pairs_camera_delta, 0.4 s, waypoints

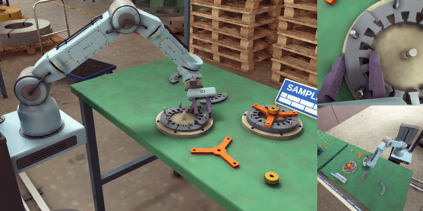R 145 23 1243, 11 94 -33, -99 8 -11, 38. Base. Camera 636, -2 -89 -46

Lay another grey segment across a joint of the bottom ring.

position x=+0 y=+1 z=+0 rotation rx=-0.1 ry=+0.0 rz=+0.1 grip=+15 | base forward=+0 left=+0 turn_left=+0.0
